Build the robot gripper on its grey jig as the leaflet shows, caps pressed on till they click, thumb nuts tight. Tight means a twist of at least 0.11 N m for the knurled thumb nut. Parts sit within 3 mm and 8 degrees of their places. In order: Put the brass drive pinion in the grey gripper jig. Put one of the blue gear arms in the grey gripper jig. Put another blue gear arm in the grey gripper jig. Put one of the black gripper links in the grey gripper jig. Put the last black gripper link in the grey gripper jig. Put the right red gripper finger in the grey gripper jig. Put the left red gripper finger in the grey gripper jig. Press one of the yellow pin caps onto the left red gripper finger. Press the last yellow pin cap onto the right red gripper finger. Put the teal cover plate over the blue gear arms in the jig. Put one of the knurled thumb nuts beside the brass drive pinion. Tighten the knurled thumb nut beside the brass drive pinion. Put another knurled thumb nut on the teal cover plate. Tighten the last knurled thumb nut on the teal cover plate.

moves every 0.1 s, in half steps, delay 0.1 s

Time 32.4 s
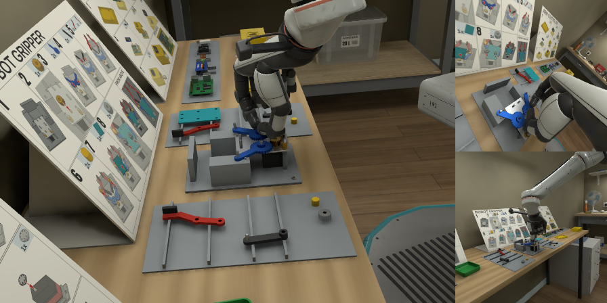C530 R509600441497600503457496590000t525552654i526579657m509564588r485561579l469559572e603488465

R501506503t501507497i501494497
R501504503t501506498
Rt501507497
Ri501492496
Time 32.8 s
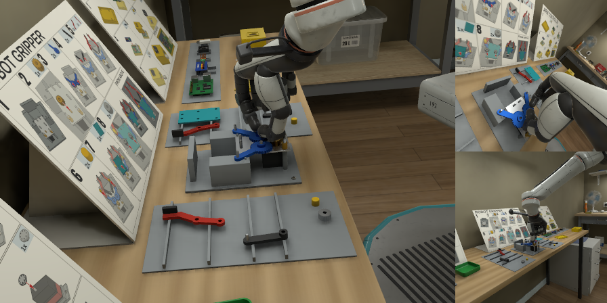C530 R509601441497600503457496590000t525552655i526579657m509564588r485561579l469559572e603489464

Rt501509496
R502500501t501510495i502490495
hold
R502498501t501508496i501492496
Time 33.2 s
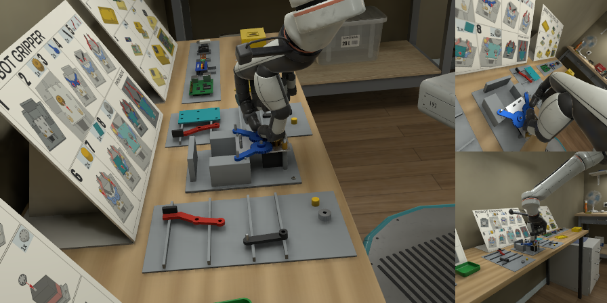C530 R509601441497600503457496590000t525552655i526579657m509564588r485561579l469559572e603489464

Rt500503499i500497499
Rt500499500i500501500
Rt500498500
Rt500497500i500502500
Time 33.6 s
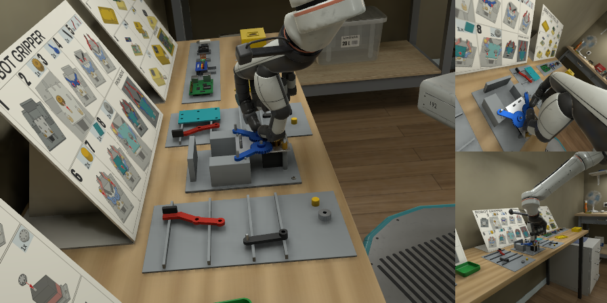C530 R509601441497600503457496590000t525552655i526580657m509564588r485561579l469559572e603489464

Rt500496500i500503500
hold
Rt499497501
Rt499497501
Rr501500500l499500500
hold
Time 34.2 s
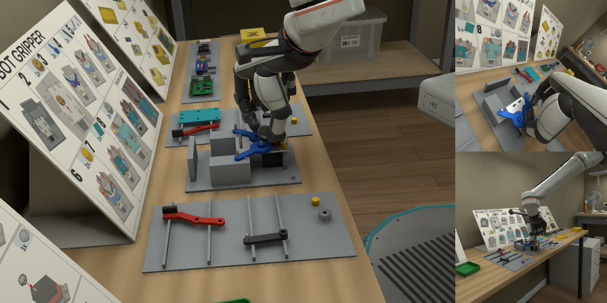C530 R509601441497600503457496590004t526549655i526583657m509564588r486561579l468559572e603489464

Rt498498500
hold
Rt498496500i499501500r499500500l501500500
R504490505500502500500
R506482510500504500500i500501500
R512478527498508499500
R520480546497512498500t500502500i500501500m500499505r500498503l501500502
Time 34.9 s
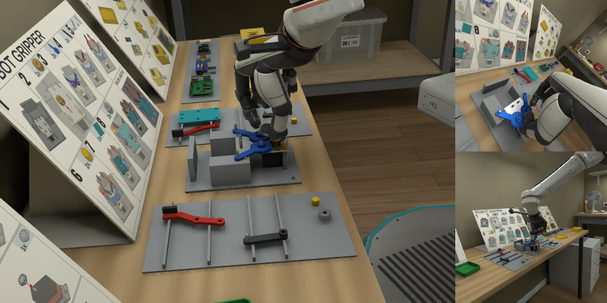C530 R510600442497600503459496591008t524545655i525584657m509564588r485561579l468559572e603488465

R529488564497518498500t501503500m500499508r500496505l502497507
R535498577497522498500m500499508r500497508l501498504
R537506582497524498500t500502500m499500508r500499505l501498507
R538512580495526497500m499501505r500500503l500500505
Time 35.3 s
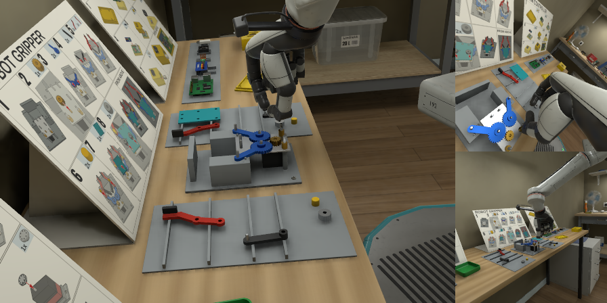C530 R516597454499600500471500596005t525547655i525585657m509563596r486557585l469557577e608485472

R538518580495524497500m500500503r500500503
R538522580497524498500m500500503r500500503l501500502
R534524571497522498500r500500503l501500502
R530526562497520498500m500500503r500500503
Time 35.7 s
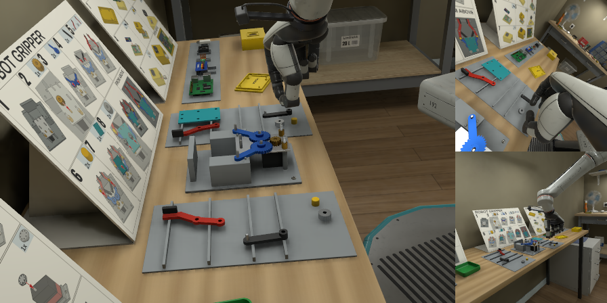C530 R524601472499600495489505599004t524548655i525585657m509563602r486557590l469556582e612482478

R521524548498516499500m500499502r500500503l501499502
R517522535500512500500m500499502
R510516519501508498500
R506512510501506498500
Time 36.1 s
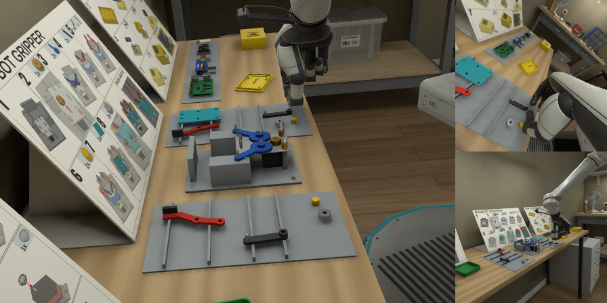C530 R528607482499600493501507600004t524548655i525585657m509562605r486557593l470555585e613481481

hold
hold
hold
R496502500
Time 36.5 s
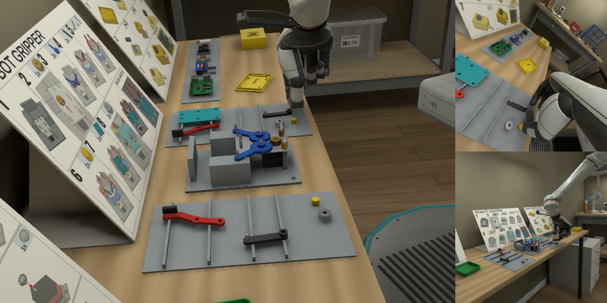C530 R529609483500600493504507600004t524548655i525585657m509562605r486557593l470555585e611482481

R488508500
R486514501
R487516502
R490514501
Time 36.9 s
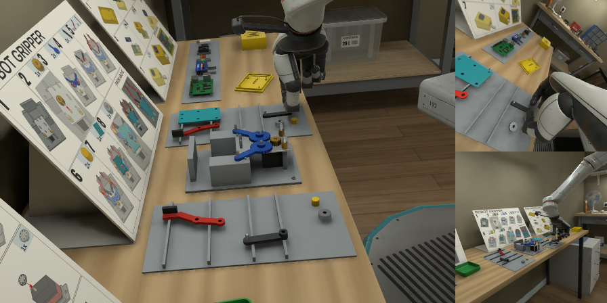C530 R527611483500600493504507600004t524548655i525585657m509562605r486557593l470555585e609483480

R495512502
R499508502
R502504501
R502502501
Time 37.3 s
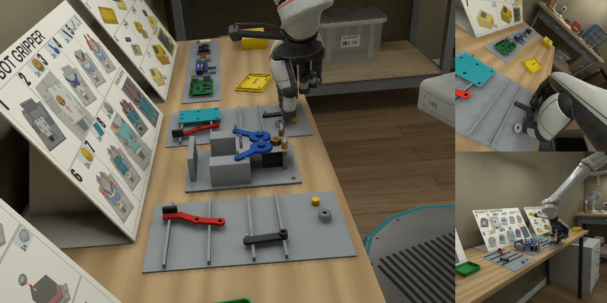C530 R525614484500600493504507600004t524548655i525585657m509562605r486557593l470555585e606484480

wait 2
Rt500505500i500495500
hold
Rt500504500i500495500
Rt500503500i501494500
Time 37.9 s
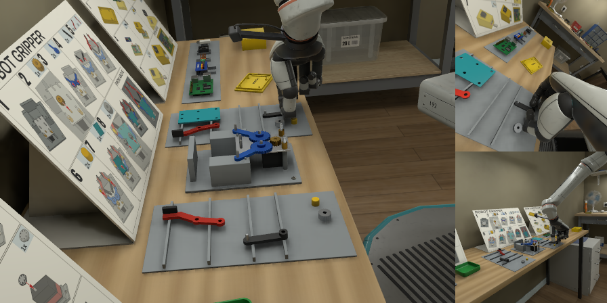C530 R525614484500600493504507600000t524552655i526582657m509562605r486557593l470555585e606484480

Rt500503500
Rt500500499i500498499
Rt501504497i501496497m500500497r500500497l500501497
Rt501507495i501494495m500499495r500500496l501500496
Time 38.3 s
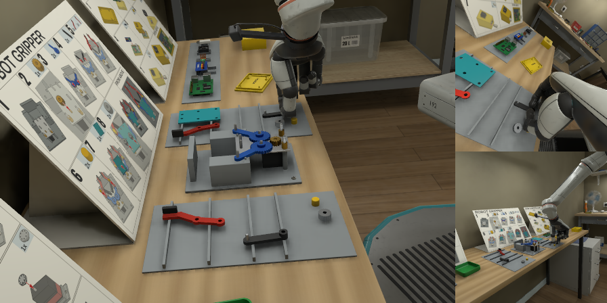C530 R525614484499600493504507600000t524552656i526579658m509562605r486557593l470555585e606484480

Rm500500495r500500496l501501496
Rt501508496i501492496m500500495r500500496l501501496
Rm500500496r500501496l501501496
Rm500500496r500501496l500501497
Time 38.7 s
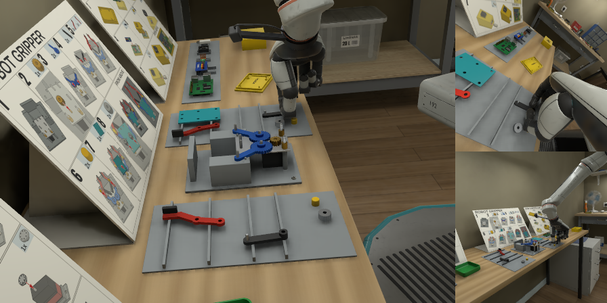C530 R525614484500600493504507600000t524552654i526579657m509562599r486557588l470557580e606484480

Rm500500496r500501496l500501497
R500496500m500500496r500501496l500501497
R499490497m500500496r500501496l500501497
R496482491500506500500
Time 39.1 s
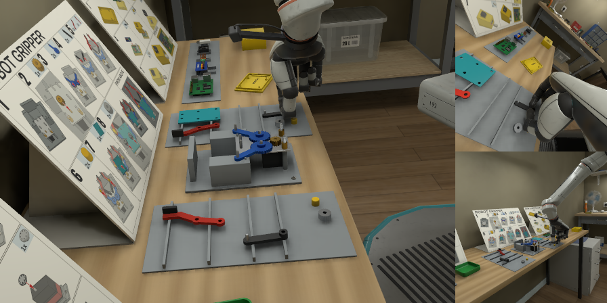C530 R525614483500600493504507600000t524552655i526579657m509562593r486558583l470558575e606484480

R490476481500512500500m500501497r499502498l500501498
R480472466499516502500
R471468454499520502500m500502498r499502499
R462464445499526502500
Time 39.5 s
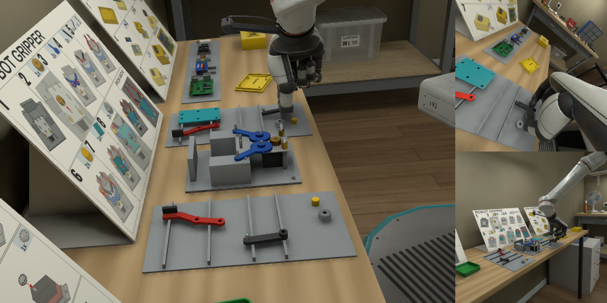C530 R523609479499600493512507599000t523552654i526580658m509563590r486560580l469559573e605485478

R456464435500528500500
R455466429500530500500
R457468426499532502500
R457472428499532502500
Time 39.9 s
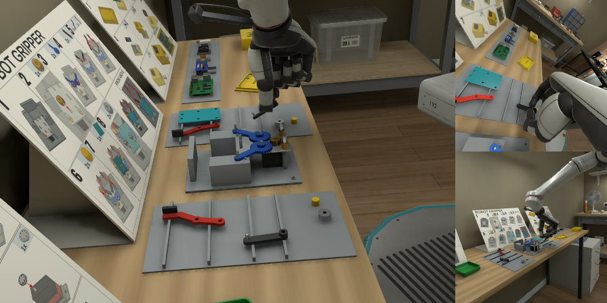C530 R514601465496600494533507594000t524552654i526580658m509564589r485561580l469559573e596490472

R455474425499532502500
R456480427499530502500
R461488435499526502500
R468498446498522503500
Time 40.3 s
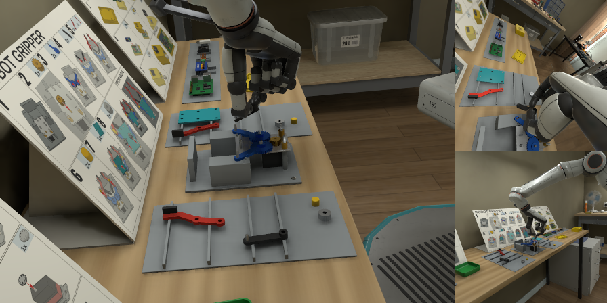C530 R505595449495600496554506584000t524552654i526580658m509564589r485561580l469559573e584501464

R477508460496518503500
R484514475497512501500
R491514488499508502500
R497510496
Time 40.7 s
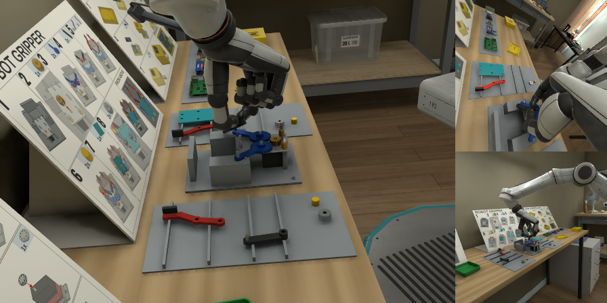C530 R499596439494600497565506576000t524552654i526580658m509564589r485561580l469559573e576512459

hold
R502498501497500501500
hold
R501498503
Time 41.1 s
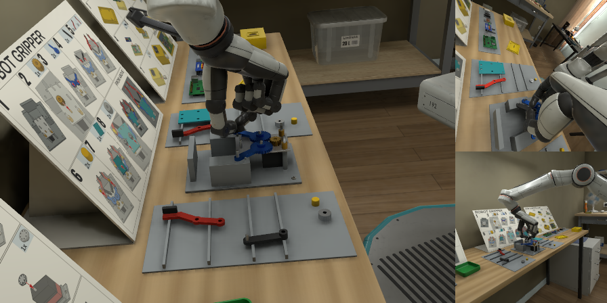C530 R499598438493600497566507574000t524552655i526580658m509564589r485561580l469559573e575512458

hold
hold
R501498503
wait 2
R501498503
hold
R501500503502500501500
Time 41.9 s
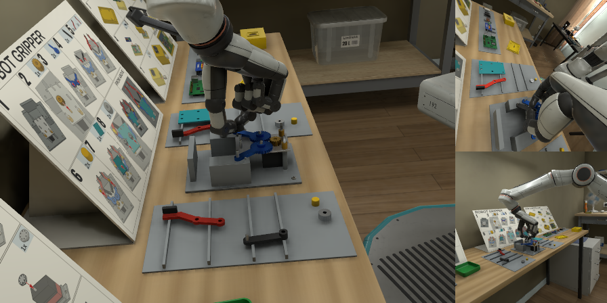C530 R499598439493600496567507574000t524552654i526579657m509564589r485561580l469559573e575512458

R500500500512500502500
R498500499525500505500
R499502497525502505500
R501502498519502503500
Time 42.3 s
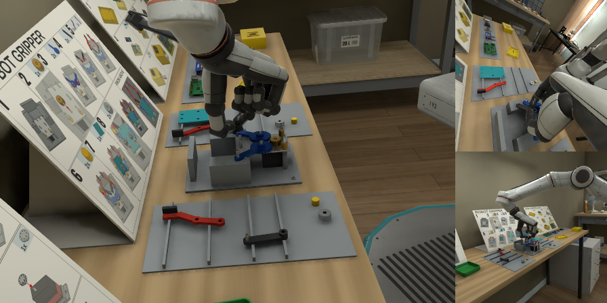C530 R498598439491599508566500575000t524552654i526579657m509564589r485561580l469559573e575515456

R500500500
hold
hold
hold
R500498504492506489500
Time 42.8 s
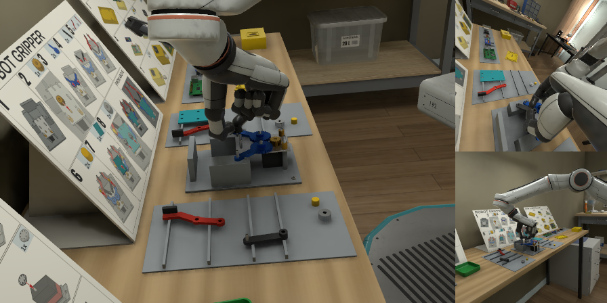C530 R498598439490599514567497574000t524552655i526579658m509564589r485561580l469559573e574518453

R499498506483514477500
R500502509478518474500
R502504505484514484500
R501502503491506495500
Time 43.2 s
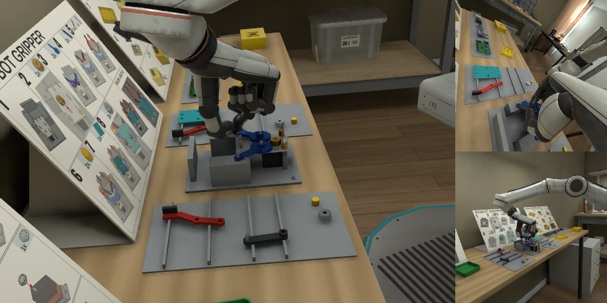C530 R498598439504600504572495569000t524552655i526579657m509564589r485561580l469559573e568525456

hold
R503498502500500500500
hold
hold
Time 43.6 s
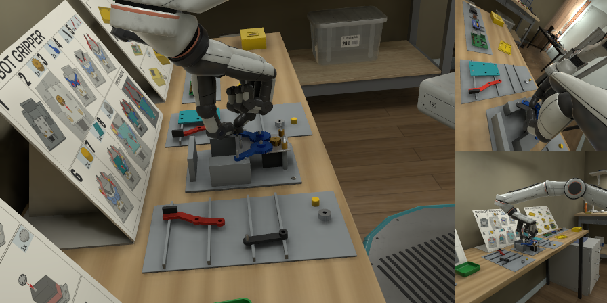C530 R499598439506600500574495567000t524552655i526579657m509564589r485561580l469559573e566527457

hold
hold
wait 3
R502498501502498501500
R502498501503496504500
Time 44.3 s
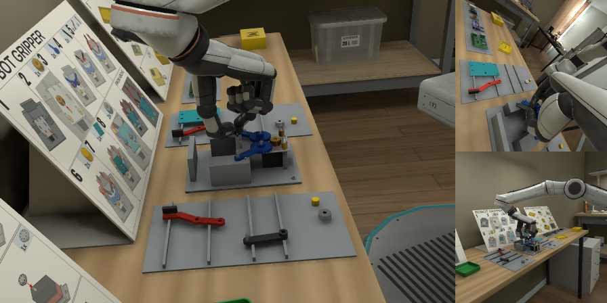C530 R499598439506600501574495567000t524552655i526579657m509564589r485561580l469559573e566527456

R504496500505494507500
R504494500508492511500
R504494497511488517500
R503494499513486521500
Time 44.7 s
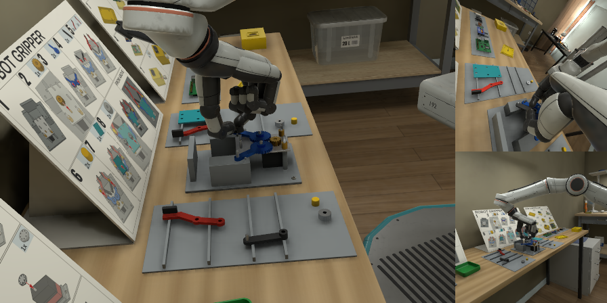C530 R498598439499600506571496571000t524552655i526579657m509564589r485561580l469559573e569523455

R504494497512484523500
R503494499511484522500
R503494499509488516500
R502496501508490514500t501508497i502491494
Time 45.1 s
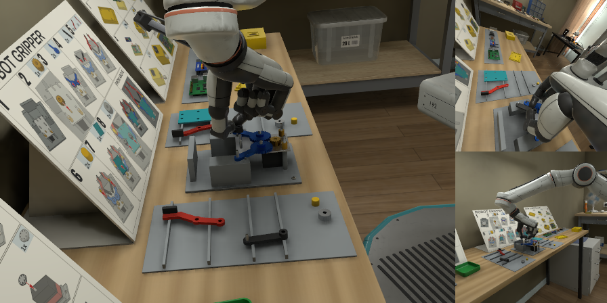C530 R498597439482597514562500578000t524552655i526579657m509564589r485561580l469559573e577513454

R502496501506494510500
R503496502502496505500
R502496501501498503500
Ri501493497
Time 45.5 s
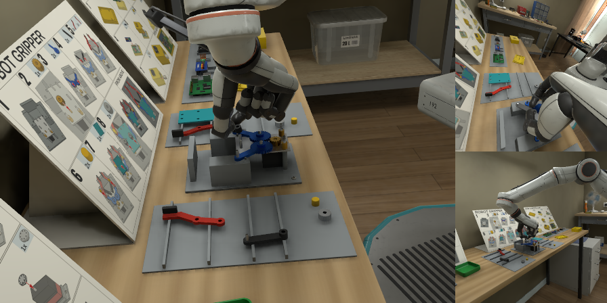C530 R498597439475596516559502581000t524551656i526578656m509564589r485561580l469559573e581509453

R502500501
hold
R503498504
R503492506499498502500
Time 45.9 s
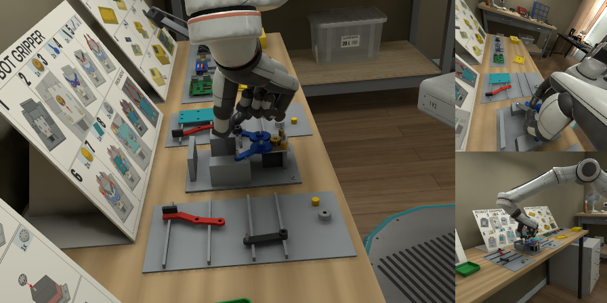C530 R498597439475595516559501581000t524551656i526578656m509564589r485561580l469559573e581509453

R505488512497494501500
R510486524496488503500
R514490540493482505500
R523498558489474508500
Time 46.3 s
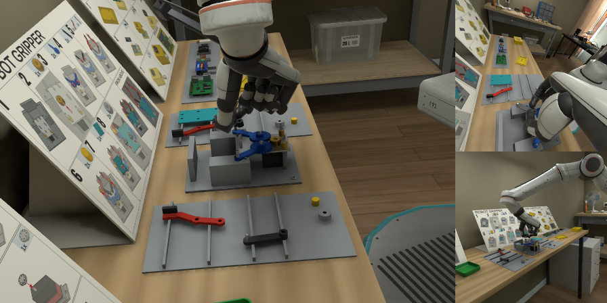C530 R499596443472595513553504585000t524551656i526578656m509564588r485561580l469559573e584505456

R528506573488466509500
R532516582486462508500
R532524586483460506500t502510495
R528530577484462505500
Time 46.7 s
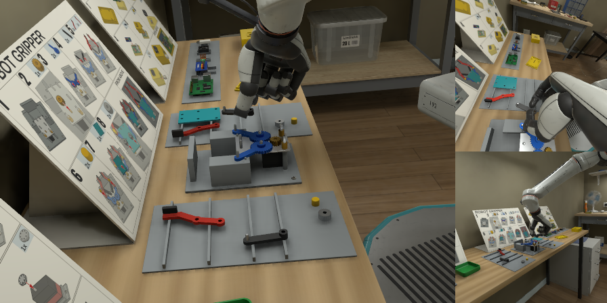C530 R504599458465593494529516594000t524551656i526578656m509564588r485561580l469559573e600489469

R525534566486466504500
R519534549489472503500
R513532535492478502500
R505526519495484502500
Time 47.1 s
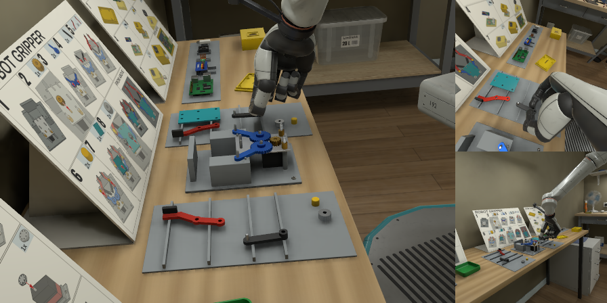C530 R508607469466591476504527596000t524551656i526579656m509564588r485561580l469559573e612482480

R501518510496490500500
R503508504
hold
hold
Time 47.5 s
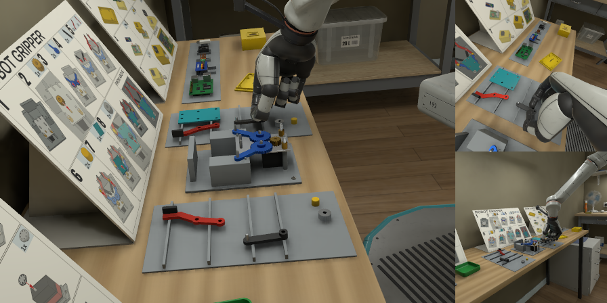C530 R509610471467590471498530595000t525551656i526579656m509564588r485561580l469559573e613481482

R499498502
hold
hold
Ri501494498
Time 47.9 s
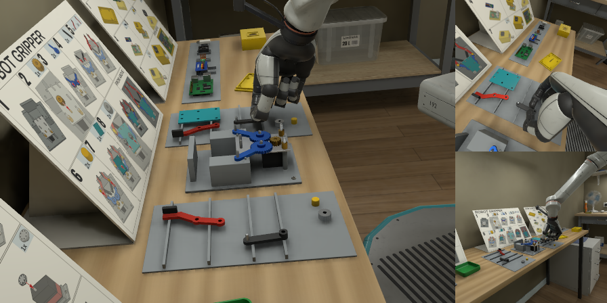C530 R508610471467590471498530595000t525551656i526579656m509564588r485561580l469559573e612481482

R500500500
hold
hold
Ri502492495
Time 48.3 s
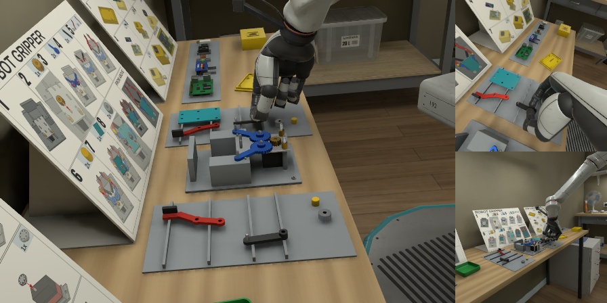C530 R508610471467590471498530595000t525553655i526580658m509564588r485561580l469559573e612481482

hold
R502498501508500502500
R504500497523500504500
R504502493533500507500
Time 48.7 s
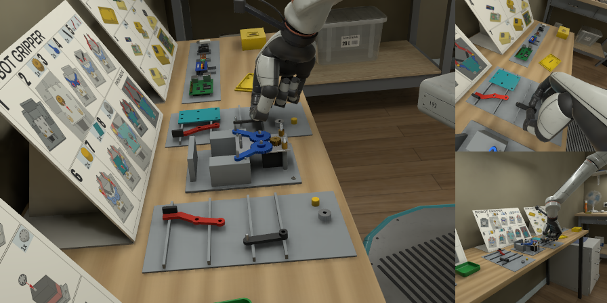C530 R508610471466591475498525597000t525553655i526580658m509564588r485561580l469559573e612482481

R503502495535502508500
R502504497528502507500
R501506498516502504500
R501504498t500505498i500495498
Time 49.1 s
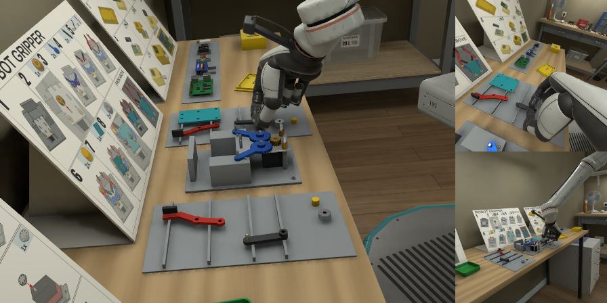C530 R509611471462593496498503600000t525553655i526580658m509564588r485561580l469559573e607484475

Rt500501500i500499500
Rt500499500i500501500
Rt500498500i500502500
Rt500497500i500503500
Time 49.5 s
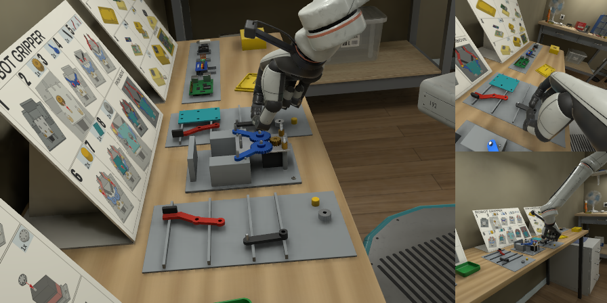C530 R509612471462592497499502600000t525552655i526580658m509564588r485561580l469559573e606485474

Rt500496500i499505500m500498507r500498505l500500503
Ri499504499m500499508l501497507
Rm500500508r501496506l500498504
Ri500500499m499500509r500498507l501498507
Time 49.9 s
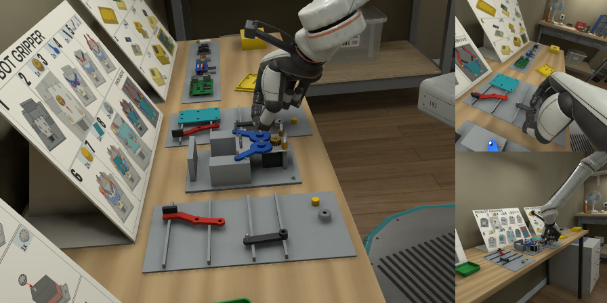C530 R509612471462592497499502600004t525548655i525585657m509563596r486559585l469557578e606485474

Rr500499506l501499506
Rm500499505r500501505l501498504
Rm500500503r500500503l501500502
Rr500500502l501500501
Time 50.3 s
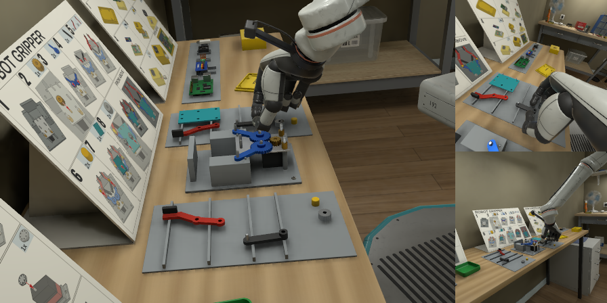C530 R509612471462592497499502600004t525548655i525585657m509561604r486557592l470555584e606485474

hold
hold
R501498503500502491500
R499498502501504482500
R499498502500508475500
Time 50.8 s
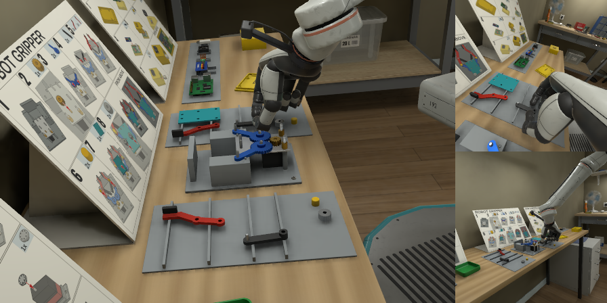C530 R509611471466594498500502600004t525548655i525585657m509562605r486557593l470556584e606485474

R499500502499508472500
R499498502500508470500
R501500503499508472500
R499500502499508477500
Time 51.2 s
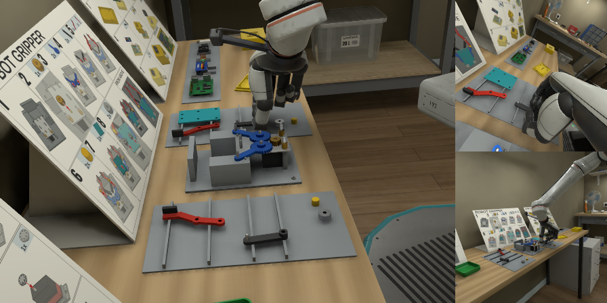C530 R510611471486599500506501600004t525548655i525585657m509562605r486557593l470556584e599488472

R500500500499506481500
R500500500500502488500
R501500503499502493500
hold
